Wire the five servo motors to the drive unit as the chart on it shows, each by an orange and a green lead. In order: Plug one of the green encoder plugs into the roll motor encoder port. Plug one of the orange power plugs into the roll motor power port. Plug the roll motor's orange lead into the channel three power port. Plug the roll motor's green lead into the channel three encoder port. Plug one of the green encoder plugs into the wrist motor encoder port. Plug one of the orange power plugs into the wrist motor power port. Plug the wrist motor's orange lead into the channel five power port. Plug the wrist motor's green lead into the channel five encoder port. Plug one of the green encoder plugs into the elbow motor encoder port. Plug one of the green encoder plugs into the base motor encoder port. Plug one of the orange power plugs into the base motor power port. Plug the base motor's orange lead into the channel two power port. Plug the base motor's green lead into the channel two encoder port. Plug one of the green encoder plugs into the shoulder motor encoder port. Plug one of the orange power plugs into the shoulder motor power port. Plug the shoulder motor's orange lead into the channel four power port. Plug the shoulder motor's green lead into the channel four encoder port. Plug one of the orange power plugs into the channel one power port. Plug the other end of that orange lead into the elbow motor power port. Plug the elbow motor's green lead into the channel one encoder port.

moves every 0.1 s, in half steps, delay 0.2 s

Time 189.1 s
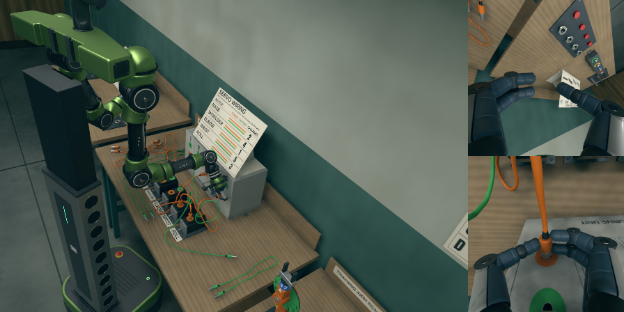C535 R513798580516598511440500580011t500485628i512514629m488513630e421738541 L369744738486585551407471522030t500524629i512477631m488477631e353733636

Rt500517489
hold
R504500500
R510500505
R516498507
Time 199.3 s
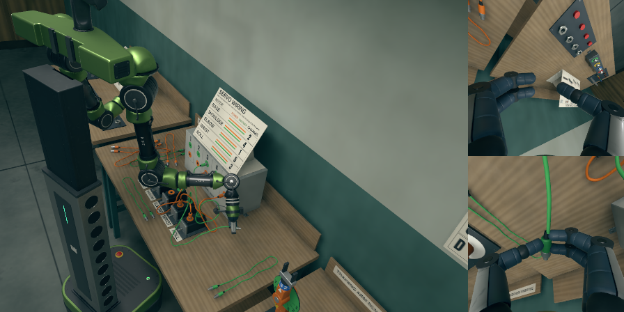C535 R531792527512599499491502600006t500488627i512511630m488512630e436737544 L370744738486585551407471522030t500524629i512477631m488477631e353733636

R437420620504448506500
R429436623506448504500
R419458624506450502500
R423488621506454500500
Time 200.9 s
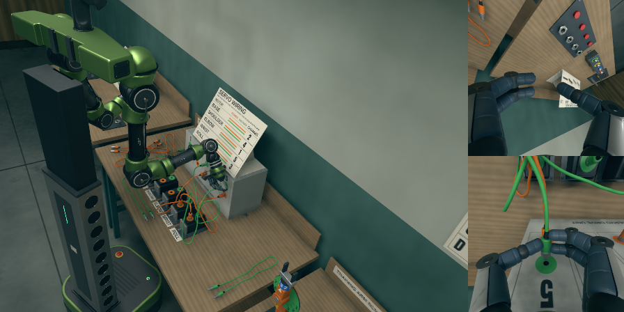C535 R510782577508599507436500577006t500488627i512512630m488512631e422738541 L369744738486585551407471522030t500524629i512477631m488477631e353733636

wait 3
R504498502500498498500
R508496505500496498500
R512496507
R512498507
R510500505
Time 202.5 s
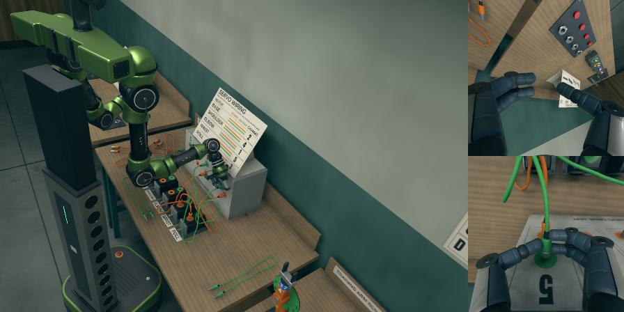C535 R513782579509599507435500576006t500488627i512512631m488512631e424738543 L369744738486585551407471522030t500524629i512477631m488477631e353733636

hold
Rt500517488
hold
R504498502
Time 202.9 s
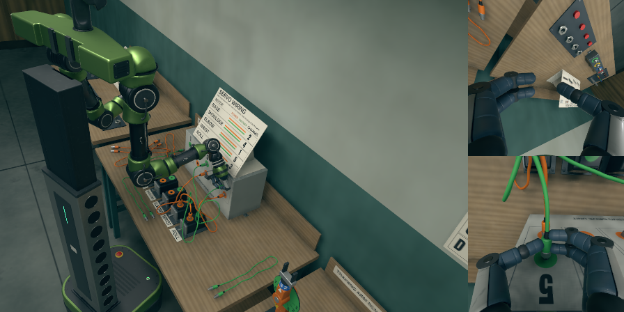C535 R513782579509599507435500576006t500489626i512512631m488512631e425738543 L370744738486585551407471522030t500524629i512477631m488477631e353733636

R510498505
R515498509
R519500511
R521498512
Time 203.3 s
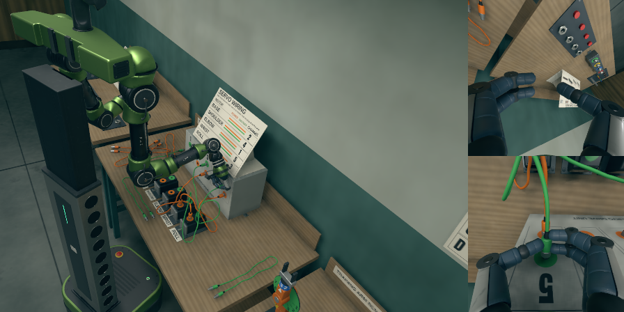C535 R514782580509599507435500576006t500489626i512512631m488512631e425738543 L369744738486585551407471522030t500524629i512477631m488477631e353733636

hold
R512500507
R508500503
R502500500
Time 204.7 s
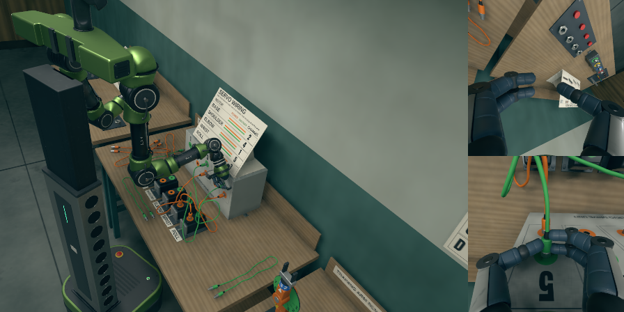C535 R514782580509599507435500576006t500488626i512512630m488512631e426738543 L370744738486585551407471522030t500524629i512477631m488477631e353733636

R489444485502502500500t500491502i500508501m500508501
R489426457504516498500t500497501i500503501m500503501
R496424423508534495500t500501500
R504438394513554493500i500499500m500499500
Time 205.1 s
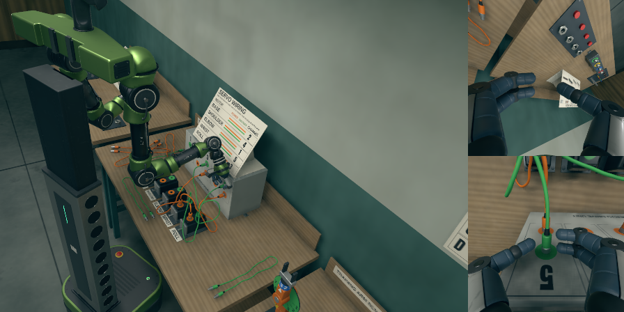C535 R514778580509599507435500576031t500475630i512523631m488523631e426738543 L370744738486585551407471522030t500524629i512477631m488477631e353733636

R511460376515568491500
R517484375513576491500
R521506381511580491500
R524526389509582493500
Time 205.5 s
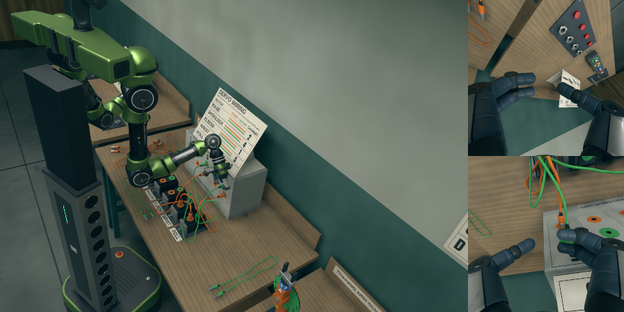C535 R514767564515598511458496591030t500476630i512523631m488523631e423738542 L369744738486585551407471522030t500524629i512477631m488477631e353733636

R526540398509584493500
R525552402507582492500
R523562405507582492500
R519566407507582492500
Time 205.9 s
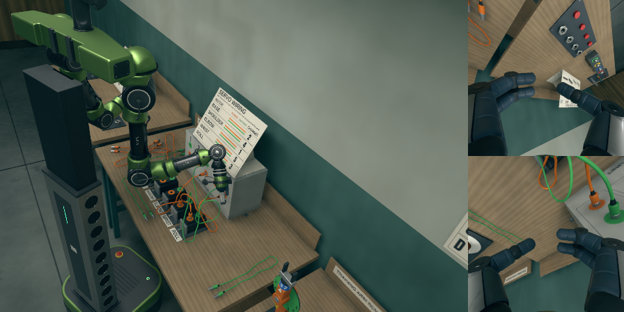C535 R519770545524597508504490599030t500476630i512523631m488523631e424738544 L370744738486585551407471522030t500524629i512477631m488477631e353733636

R515568409507582492500
R509570410507582492500
R506570412507582492500
R502568414507582492500
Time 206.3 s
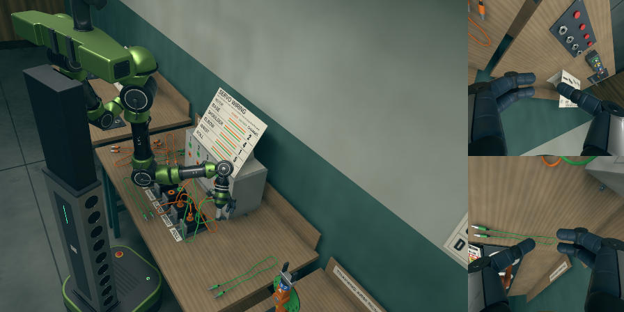C535 R523781529531595499550485585030t500476630i512523631m488523631e429738544 L370744738486585551407471522030t500524629i512477631m488477631e353733636

R502566412507582492500
R500564412506582494500
R498560412508582495500
R494554413508582495500
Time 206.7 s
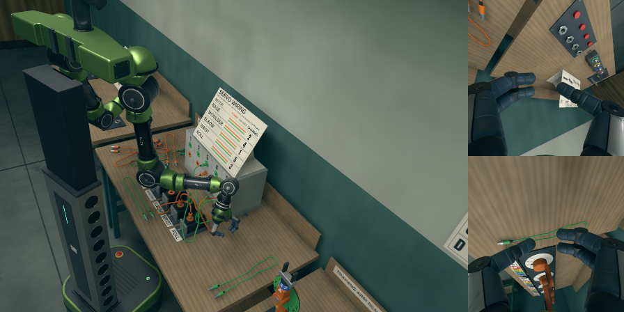C535 R524794513532594488584478550030t500476630i512523631m488523631e436737543 L370744738486585551407471522030t500524629i512477631m488477631e353733636

R490550415508582497500
R486544417508582499500
R484540421510580501500
R480534422510580501500
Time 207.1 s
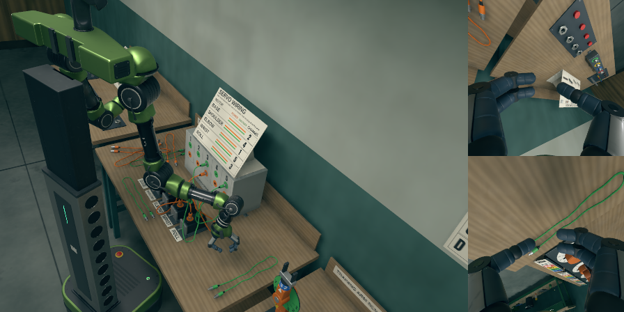C535 R524804498526594478597474504030t500476630i512523631m488523631e445736538 L370744738486585551407471522030t500524629i512477631m488477631e353733636

R477530426510580501500
R473526428512582503500
R473526432512582503500
R472528438512578503500
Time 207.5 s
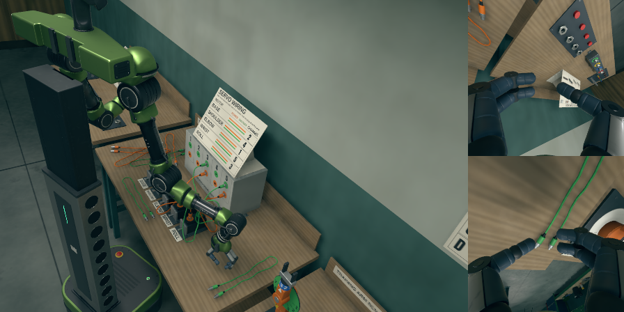C535 R521811484514596474587476457030t500476630i512523631m488523631e454733530 L370744738486585551407471522030t500524629i512477631m488477631e353733636

R472534446512570503500
R479542462508550503500
R487546479504528500500
R495534492
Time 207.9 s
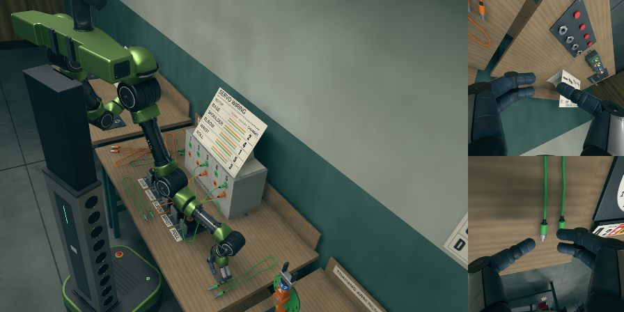C535 R517816473500597478558482420030t500476630i512523631m488523631e461728519 L370744738486585551407471522030t500524629i512477631m488477631e353733636

R496518498
R498504500500500500500
hold
R498498500
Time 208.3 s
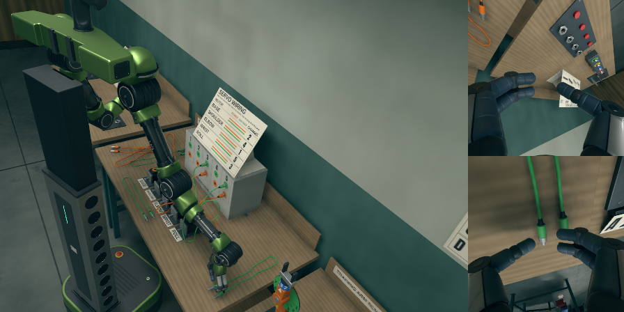C535 R515823471497598480547483414030t500476630i512523631m488523631e465724514 L370744738486585551407471522030t500524629i512477631m488477631e353733636

hold
hold
R495510508502502498500t500501500i500499500m500499500
R495522514
R495532516
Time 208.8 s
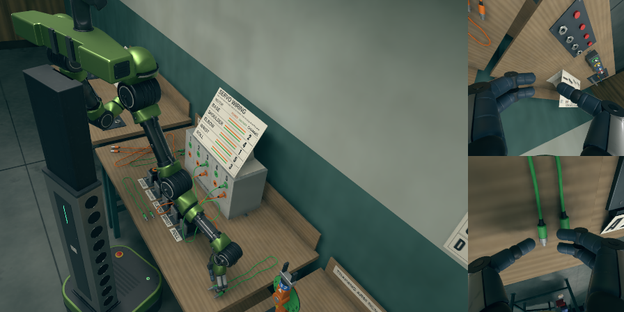C535 R515823471497598480547484414030t500476630i512523631m488523631e466724513 L370744738486585551407471522030t500524629i512477631m488477631e353733636

R497534512
R495526508
R493516508
R493506508
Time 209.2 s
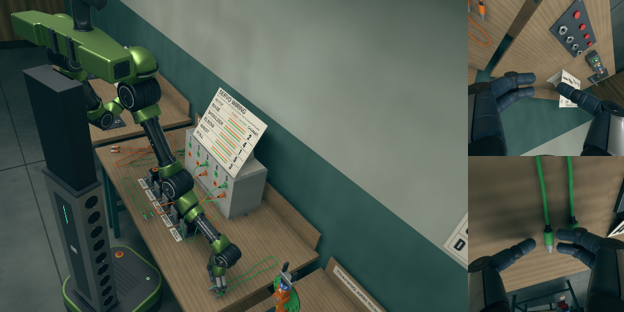C535 R515828473497598480547484413028t500477630i512522631m488522631e468722512 L370744738486585551407471522030t500524629i512477631m488477631e353733636

R491506509
Rt500497502
Rt500496502
Rt500495503
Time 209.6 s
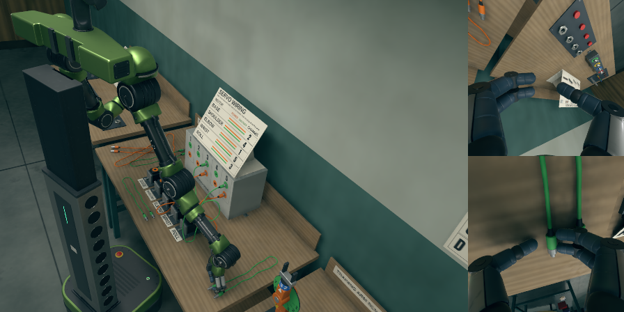C535 R514829474497598481547484413025t500480628i512522631m488522631e468722512 L370744738486585551407471522030t500524629i512477631m488477631e353733636

Rt500494503
Rt500493504
hold
Rt500492504
Rt500491504
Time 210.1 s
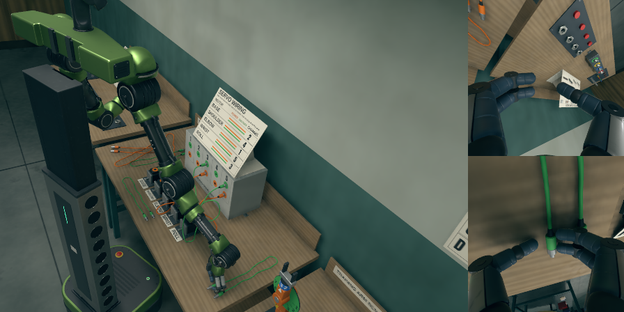C535 R514829474497598481547484413025t500480628i512522631m488522631e468722513 L370744738486585551407471522030t500524629i512477631m488477631e353733636

hold
Rt500491504
Rt500502502i500495500m500495500
R494508504t500503501
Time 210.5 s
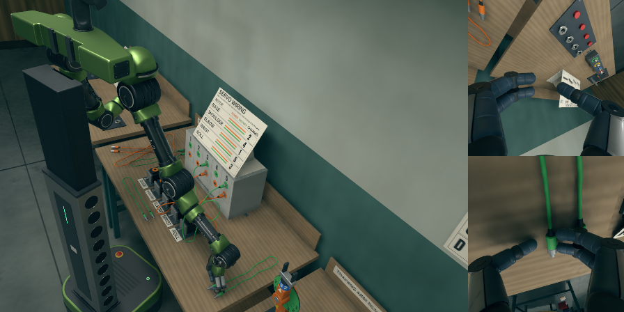C535 R514829474497598481547484413026t500479628i512522631m488522631e468722513 L370744738486585551407471522030t500524629i512477631m488477631e353733636

Rt500504501i500495500m500495500
Rt500503501i500495500m500495500
Rt500503502i500495500m500495500
Rt500503502i500495500m500495500
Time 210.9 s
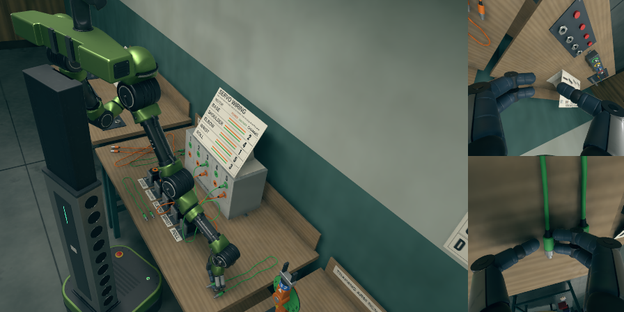C535 R514830475497598481547485413017t500483628i512517631m488517631e468722513 L369744738486585551407471522030t500524629i512477631m488477631e353733636

Rt500503502i500495500m500495500
Rt500498501i500499499m500499499
Rt500506496i500494496m500494496
Rt500513490i500488492m500488492
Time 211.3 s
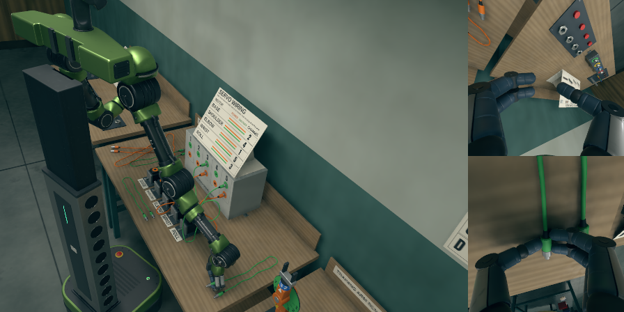C535 R514830475497598481547484413010t500487628i512513631m488514631e468722513 L370744738486585551407471522030t500524629i512477631m488477631e353733636

Rt500518486i500484490m500484490
Rt500516488
Rt500515491i500485492
Rt500511495i500487493m500487493
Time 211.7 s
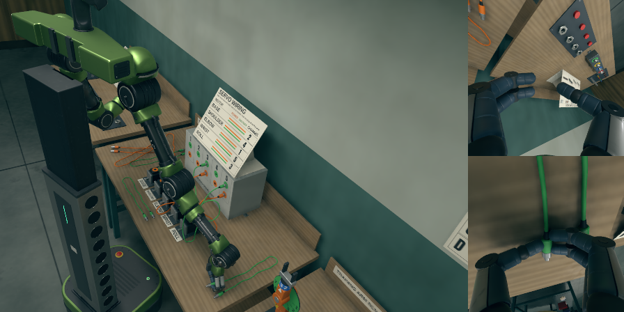C535 R514830475497598481547484413006t500489625i512512629m488513630e468722513 L370744738486585551407471522030t500524629i512477631m488477631e353733636

R496496500t500508498i500489495m500489495
R498482500t500509496i500488494m500488494
R498462498i500489494
R503432492494492498500m500489494
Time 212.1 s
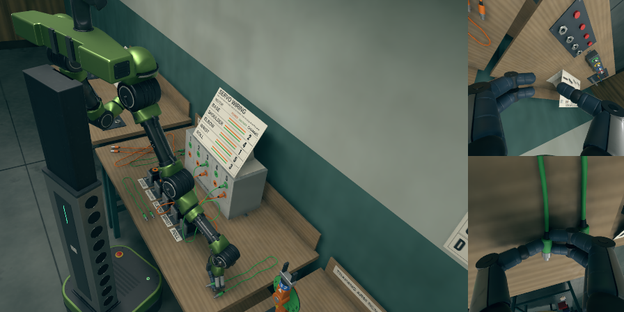C535 R514830475497598481547484413007t500489626i512512630m488512630e468722513 L370744738486585551407471522030t500524629i512477631m488477631e353733636

R507408486486480497500
R512394479474464494500t500512493i500488492m500488492
R518388469464450493500t500514491i500486491m500486491
R520384467460442493500t500515490i500485490m500485490
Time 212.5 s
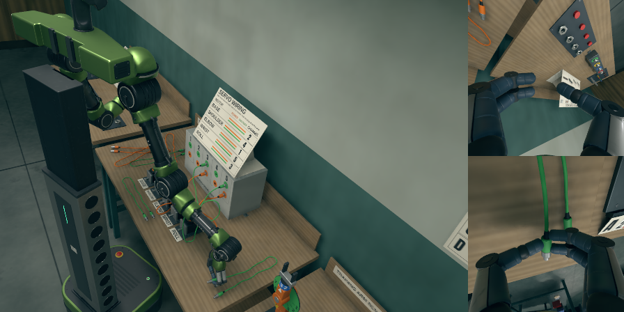C535 R515818473500597476552480417006t500488626i512512630m488512630e461728518 L370744738486585551407471522030t500524629i512477631m488477631e353733636

R521376465456438495500
R516368467456438497500t500515491i500484490m500484490
R514358467456436501500
R510350469458436505500
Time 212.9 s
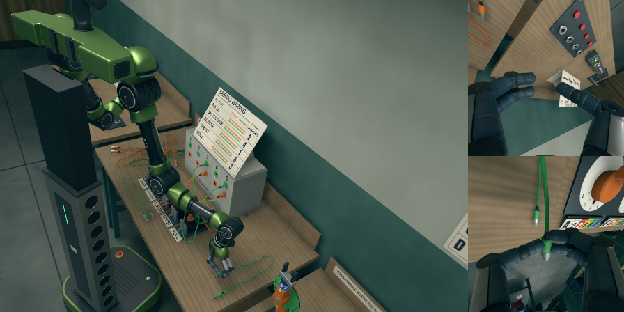C535 R519798467516589457575461446006t500489626i512512630m488512630e452733527 L370744738486585551407471522030t500524629i512477631m488477631e353733636

R508344471459436509500
R508342473461438515500t500516489
R508340477460440519500
R506338478462444525500
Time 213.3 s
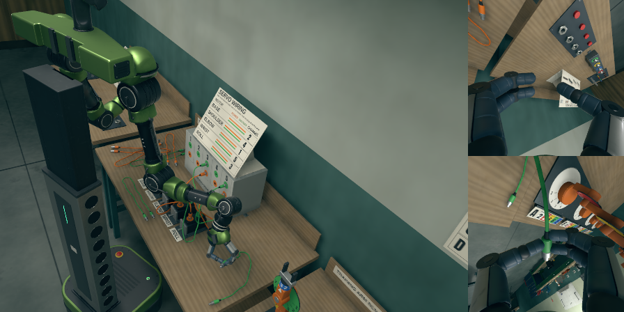C535 R522772462533578446588455488006t500489626i512512630m488512630e446735532 L370744738486585551407471522030t500524629i512477631m488477631e353733636

R505338482464448529500
R503336486465452534500
R503336490467454536500
R499338492469456540500
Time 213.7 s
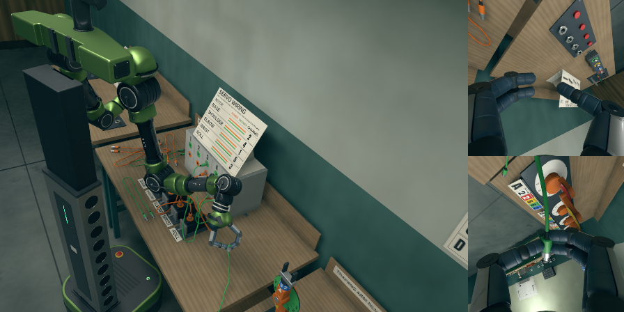C535 R523745458541571442591470527006t500489625i512512630m488512630e447735533 L370744738486585551407471522030t500524629i512477631m488477631e353733636

R496338494469458542500
R494338496467458546500
R492338497464458548500
R494344502464458550500
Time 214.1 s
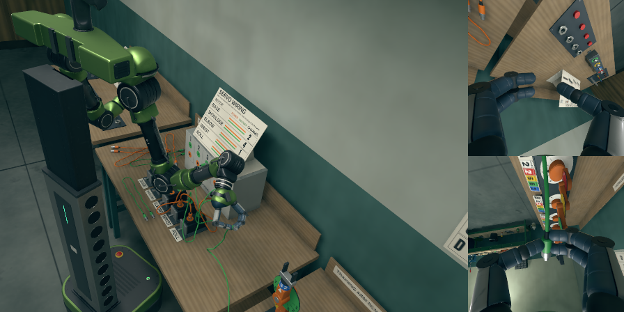C535 R524717457540570440584498554005t500489625i512512630m488512630e455732530 L370744738486585551407471522030t500524629i512477631m488477631e353733636

R496350506462460549500
R499358512460462551500
R504366522460462551500
R511382535462464549500
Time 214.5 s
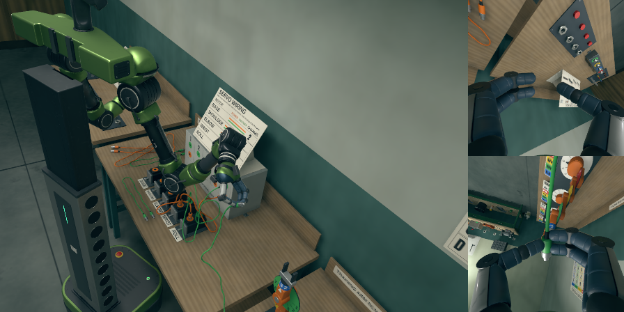C535 R524690458535567435563534569005t500489625i512512630m488512630e466728527 L370744738486585551407471522030t500524629i512477631m488477631e353733636

R517396545464468548500
R520416554467470544500
R524432558469474538500
R525450564471476534500
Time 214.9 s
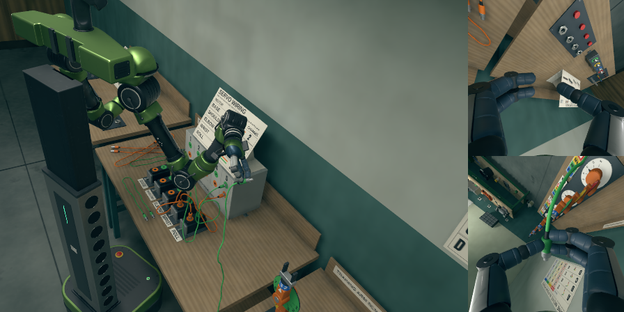C535 R526670464530562428534564569005t500490625i512512630m488512630e475723528 L370744738486585551407471522030t500524629i512477631m488477631e353733636

R529462570474476532500
R531478574476478530500
R531494576478480528500
R531510576480480525500t500513492i500486492m500486492
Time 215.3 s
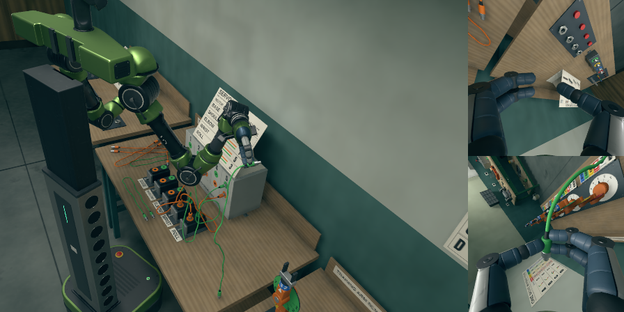C535 R531661475529555422508580560005t500490625i512512630m488512630e479722534 L370744738486585551407471522030t500524629i512477631m488477631e353733636

R529522576482482521500t500510495i500489494m500489494
R525532574483482519500
R521538572485482517500
R517544569485484517500
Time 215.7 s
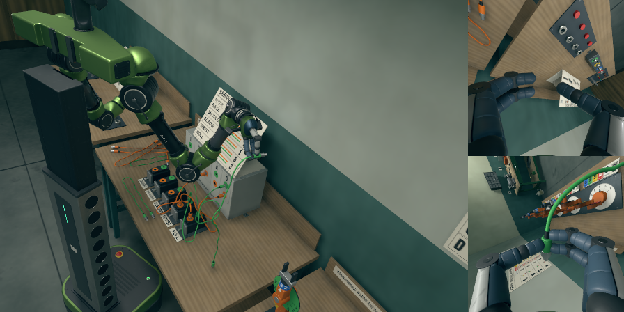C535 R537663488530550419490586550006t500489626i512512630m488512630e476724542 L370744738486585551407471522030t500524629i512477631m488477631e353733636

R513544563487484515500
R507532543
R503516520496494504500
hold
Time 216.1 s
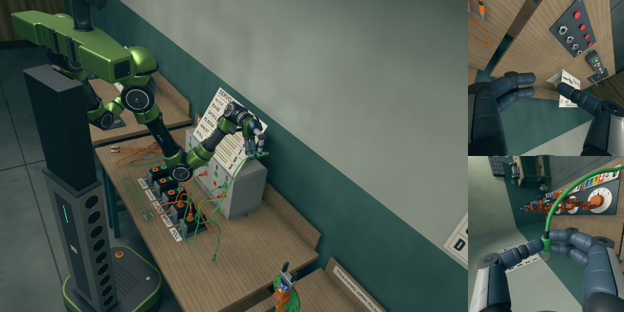C535 R541671500533546418477589540006t500489626i512512630m488512630e467729548 L370744738486585551407471522030t500524629i512477631m488477631e353733636

R498502500
hold
hold
hold
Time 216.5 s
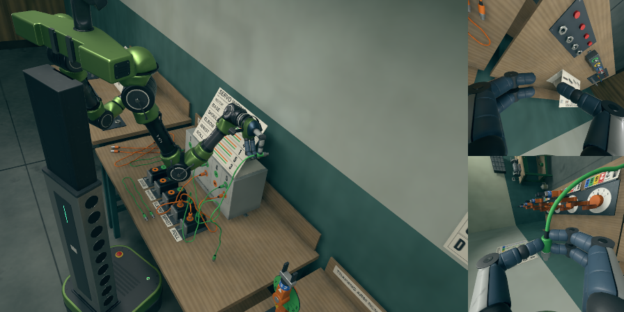C535 R541672502534545417476589539006t500489626i512512630m488512630e464730548 L370744738486585551407471522030t500524629i512477631m488477631e353733636

hold
R494496500
hold
hold
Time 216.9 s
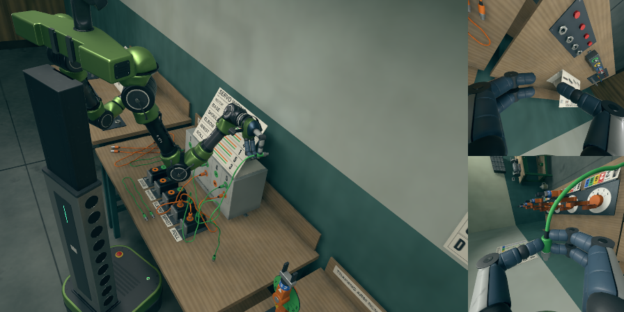C535 R541672502534545418476589539006t500489626i512512630m488512630e464730548 L370744738486585551407471522030t500524629i512477631m488477631e353733636

hold
hold
hold
hold
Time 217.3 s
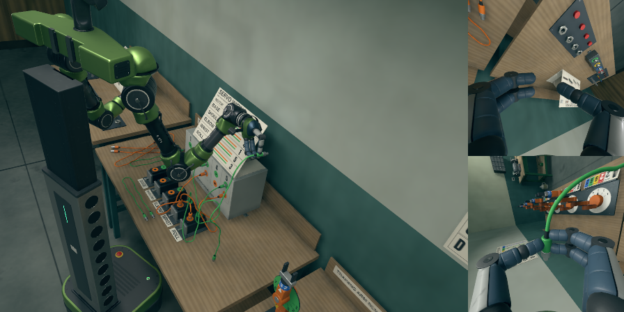C535 R541672502534545418476589539006t500489626i512512630m488512630e464730548 L370744738486585551407471522030t500524629i512477631m488477631e353733636

R501518520496494506500
R501538542491490509500
R500554560487484513500
R495562566485482513500
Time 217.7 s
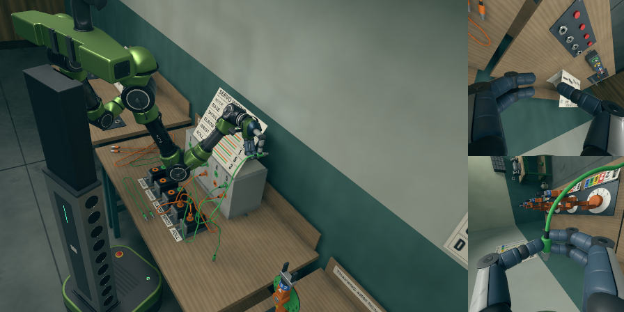C535 R541674504535545418474589537006t500489626i512512630m488512630e463730549 L370744738486585551407471522030t500524629i512477631m488477631e353733636

R484574575481478517500
R474588584477474518500
R459602591472470522500
R445610592470466524500t500513492i500487492m500487492
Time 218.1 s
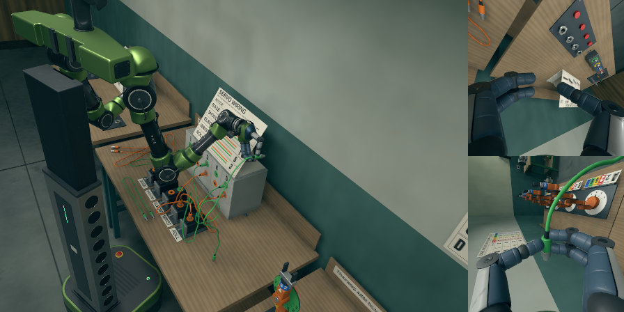C535 R541685516540540418462589524006t500489626i512512630m488512630e451735550 L370744738486585551407471522030t500524629i512477631m488477631e353733636

R431612589468464526500t500515490i500485491m500485491
R420610584468462526500t500516489i500484490m500484490
R410608580468462526500
R406608575470462526500
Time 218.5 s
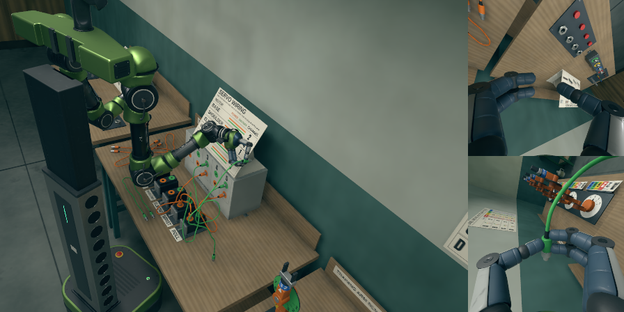C535 R531704532552531420447585499006t500489626i512512630m488512630e426738544 L370744738486585551407471522030t500524629i512477631m488477631e353733636

R403606571470460526500
R401604569470460526500
R399602571468458524500
R396600573466456522500
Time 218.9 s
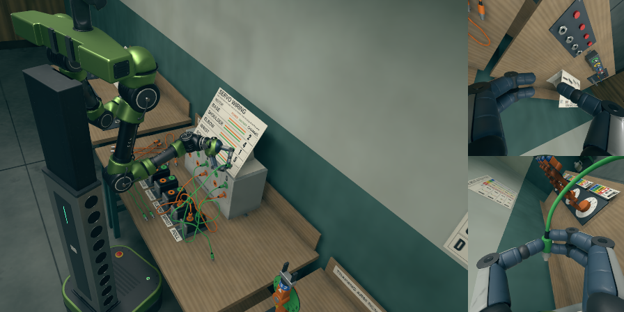C535 R516722546566525429439574470005t500490626i512512630m488512630e405734527 L369744738486585551407471522030t500524629i512477631m488477631e353733636

R396594577466454520500
R398590581465454517500
R398584585463454515500
R397582589461456513500
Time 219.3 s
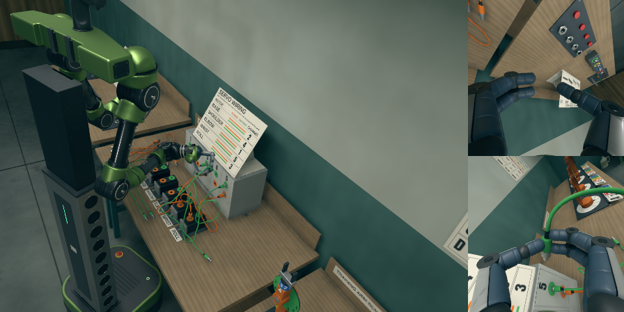C535 R498739560580521444443557441005t500490625i512512630m488512630e406727505 L369744738486585551407471522030t500524629i512477631m488477631e353733636

R395574593461458513500
R393568598459458513500
R388560602457460513500
R386554602455462513500
